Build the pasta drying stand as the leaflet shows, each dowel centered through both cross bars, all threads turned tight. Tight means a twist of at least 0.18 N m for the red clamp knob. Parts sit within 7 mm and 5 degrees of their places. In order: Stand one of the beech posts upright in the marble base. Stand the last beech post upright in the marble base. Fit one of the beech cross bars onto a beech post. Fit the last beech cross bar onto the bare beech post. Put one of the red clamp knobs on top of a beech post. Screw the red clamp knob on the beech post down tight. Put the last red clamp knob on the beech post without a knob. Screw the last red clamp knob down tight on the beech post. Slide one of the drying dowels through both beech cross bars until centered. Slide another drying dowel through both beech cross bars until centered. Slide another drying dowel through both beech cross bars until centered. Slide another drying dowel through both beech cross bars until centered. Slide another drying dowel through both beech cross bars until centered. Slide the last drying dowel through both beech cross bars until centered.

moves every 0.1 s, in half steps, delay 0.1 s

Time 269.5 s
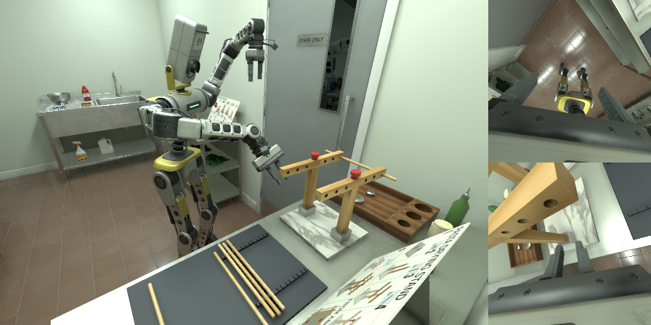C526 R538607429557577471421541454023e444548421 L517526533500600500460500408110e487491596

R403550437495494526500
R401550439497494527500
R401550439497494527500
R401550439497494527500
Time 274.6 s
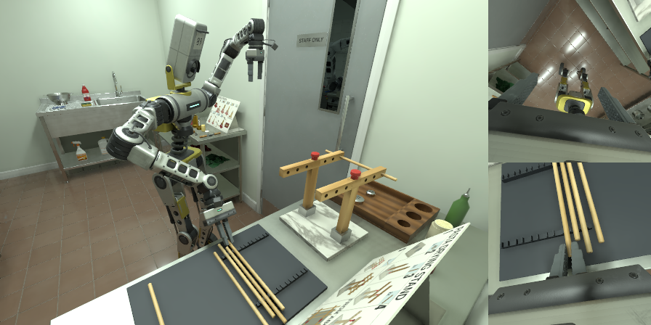C526 R491643391537576447418500443009e412560410 L517526533500600500460500408110e487491596

R505442518501500498500
R511444535503500495500
R516452563506502494500
R520462587507502493500e519488500
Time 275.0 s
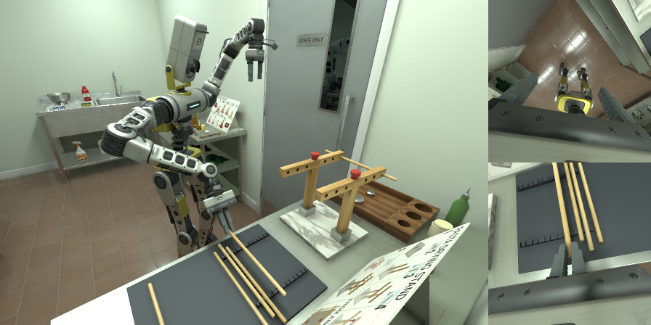C526 R492631395538577448418503443009e409556410 L517526533500600500460500408110e487491596

R527462603508502491500e531486503
R528462611509502489500e544490505
R529462614508502491500e558490509
R530460612507502490500e566486512
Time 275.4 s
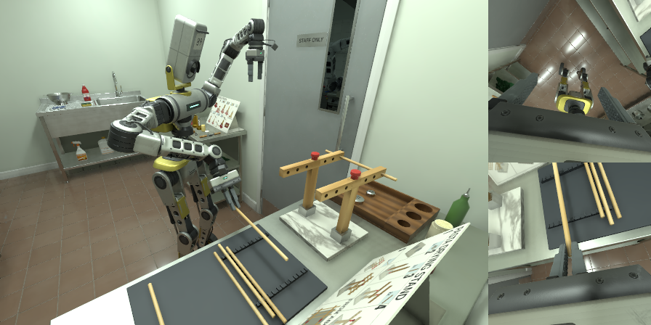C526 R497623416542577452417512445009e415554411 L517526534500600500460500408110e487492596

R528460611507502490500
R528460611507502493500
R531460610507500493500
R534458610505500492500
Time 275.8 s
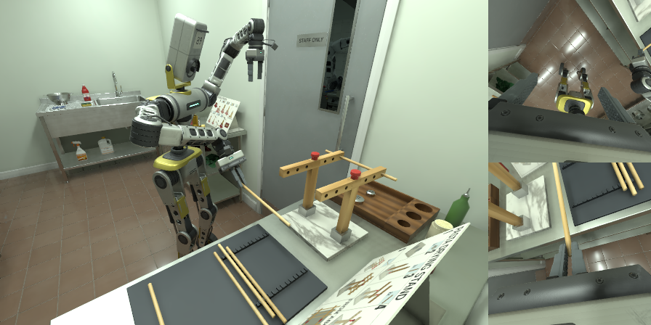C526 R503615438547576455417519447009e431551415 L517526533500600500460500408110e487491596

R537458609504502493500e591482551
R538458608504502493500e590478563
R540458607505500492500
R546458606505500492500
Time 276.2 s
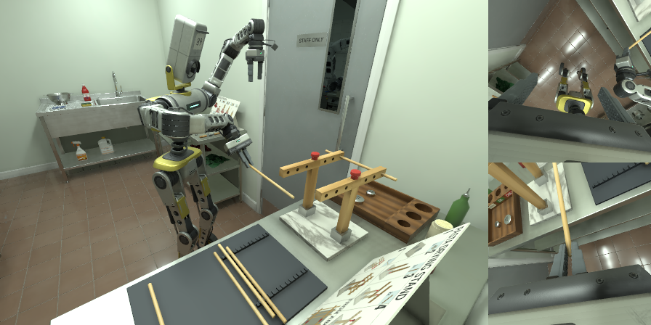C526 R511604466551575458418527449009e451548426 L517526533500600500460500408110e487491596

R551460602505502492500
R558458599504502491500
R568458594504500491500
R574460588504500491500
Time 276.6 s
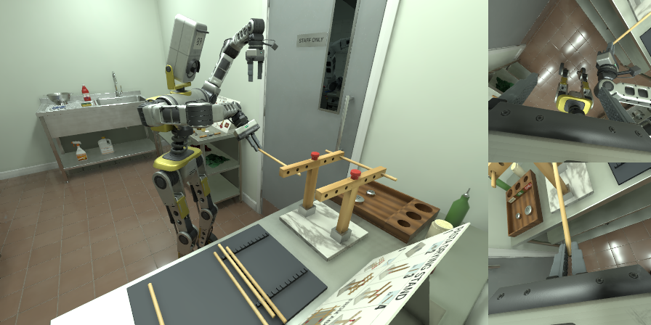C526 R523595488555574460419534452009e467545444 L517526533500600500460500408110e487491596

R579464573504500491500
R580468556504500491500
R569476537503500492500
R555488519500498493500
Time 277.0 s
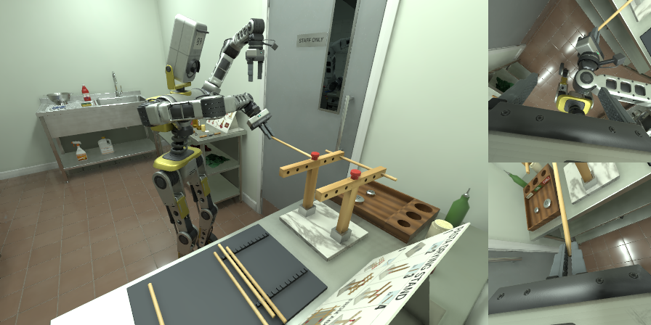C526 R539587505559571461421540453009e475543462 L517526534500600500460500408110e487491596

R540504500500498496500
R526514489
R512512489
hold
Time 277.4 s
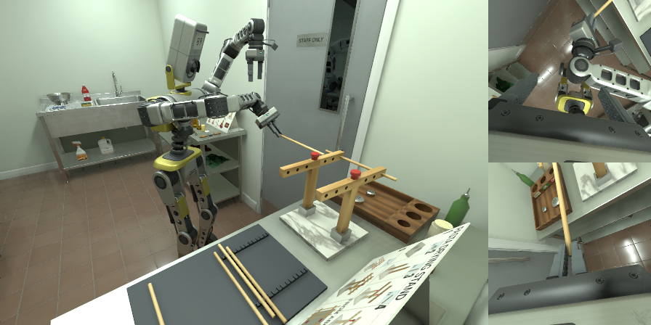C526 R548587507561570462422542453009e477544467 L517526534500600500460500408110e487491596

hold
R500500500
R501500498
R507500490
R510500480
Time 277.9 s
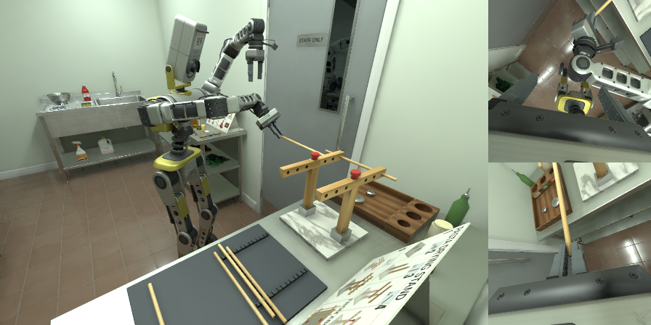C526 R549588506561570462422542453009e477544466 L517526533500600500460500408110e487491596

R511500479
R510500480
R510500485498500499500
R509500487
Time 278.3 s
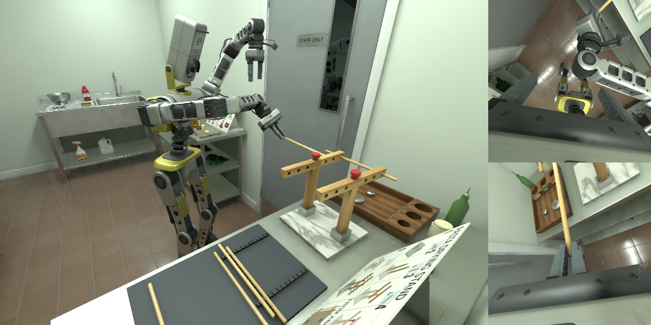C526 R551588502561570462422542453009e476544464 L517526533500600500460500408110e487491596

R508500488
hold
hold
R499500502
R491500513
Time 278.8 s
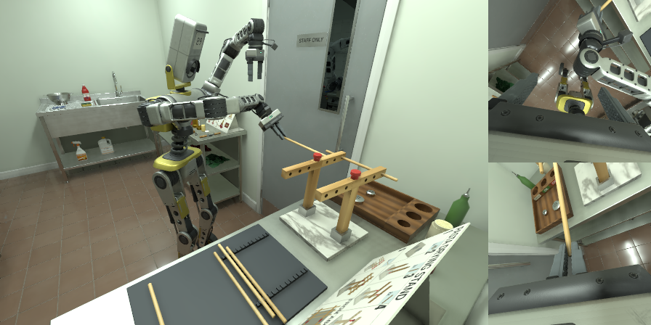C526 R552588501561570462423542453009e476544464 L517526534500600500460500408110e487491596

R486500522
R484500525
R489500517
hold
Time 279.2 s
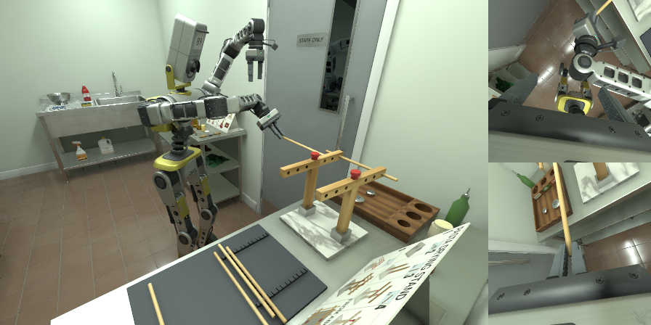C526 R549588505561569462423542453009e477544466 L517526533500600500460500408110e487491596

hold
hold
R505496492
R512496482
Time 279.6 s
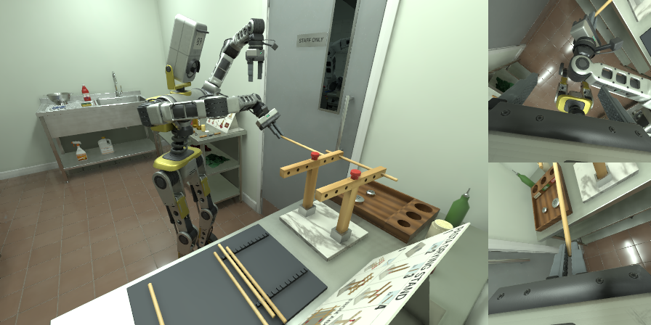C526 R549588506561569462423542453009e477544466 L517526533500600500460500408110e487491596

R514498478
R510500480
R508500484
R509500487
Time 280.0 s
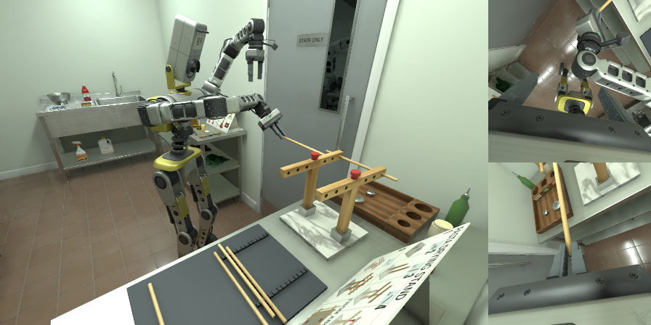C526 R551587502561569462423542453009e476544464 L517526533500600500460500408110e487491596

hold
hold
hold
R510500480
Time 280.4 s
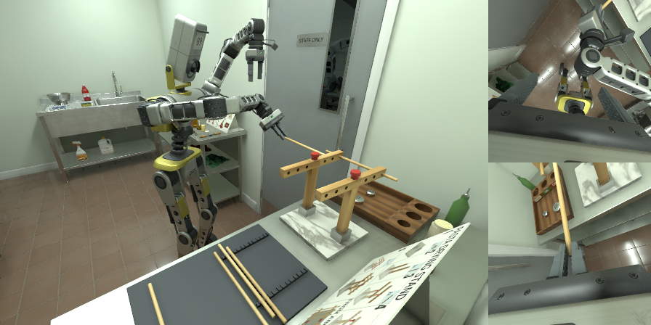C526 R553587500561569462423542453009e476544463 L517526533500600500460500408110e487491596

R522500462
R531500448
R532500447
R534500443
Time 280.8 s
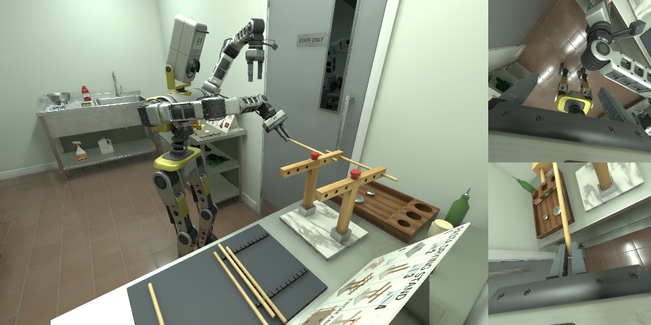C526 R557587493561569462423542453009e475544460 L517526533500600500460500408110e487491596

R536500445
R534500443
R533500445
R532500447
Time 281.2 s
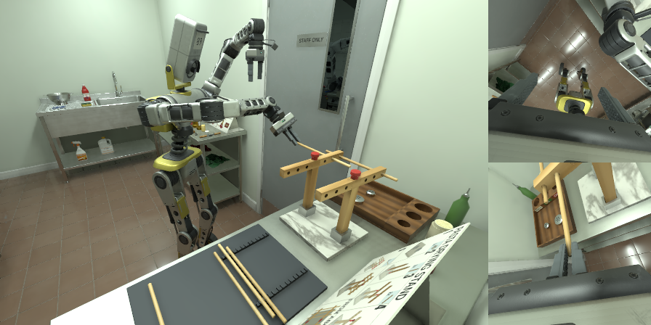C526 R564587480561569462423542453009e474546457 L517526533500600500460500408110e487491596

R529502452
R523502460
R520500470
R516498475
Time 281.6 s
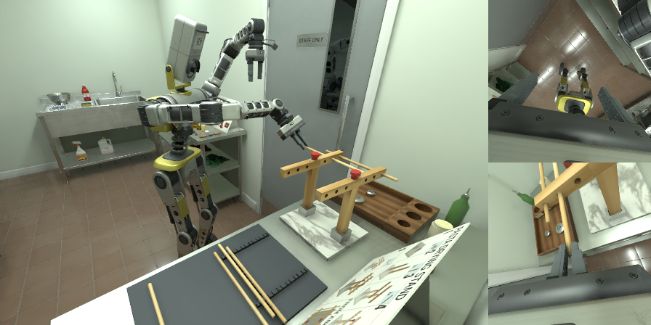C526 R571588470561569462423542453009e474547456 L517526533500600500460500408110e487491596

R517498473
R519500467
R521500464
R522500462
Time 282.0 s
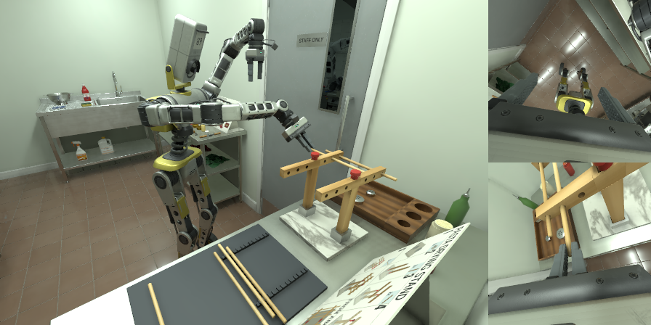C526 R575587463561569462423542453009e474548457 L517526533500600500460500408110e487491596

R523500465
R522500466
R518500471
R510500485
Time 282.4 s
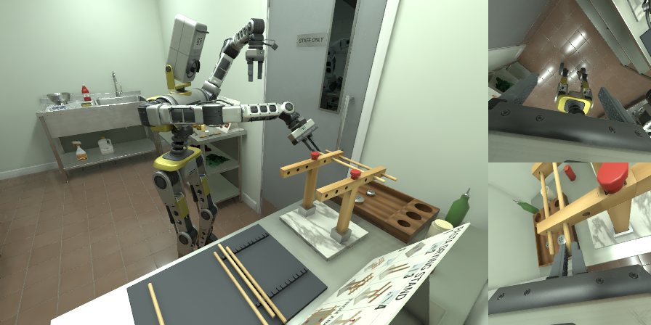C526 R580587455561569462423542453009e476550460 L517526533500600500460500408110e487491596

hold
hold
R500500500502500501514
hold
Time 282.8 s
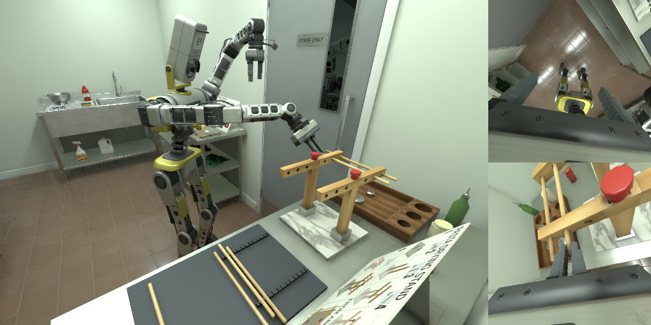C526 R581587453561569462423543453009e476550461 L517526533500600500460500408110e487491596

R500500500500500500500
hold
R497496501
R486484510
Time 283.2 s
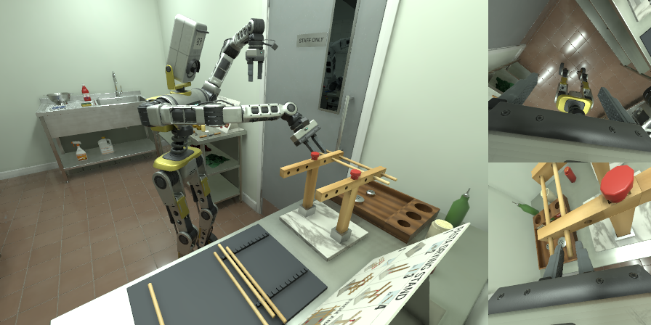C526 R581587453561569462423543453023e476550462 L517526533500600500460500408110e487491596

R473472520
R464472515
R459484504499500502500
R451504480497500505500
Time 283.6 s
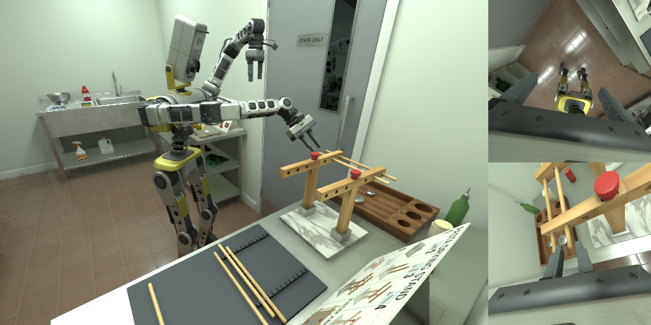C526 R576583456561569462423543453023e473546455 L517526534500600500460500408110e487491596

R439524458496500507500
R426538441495500508500
R414548430493498510500
R409550427492498512500
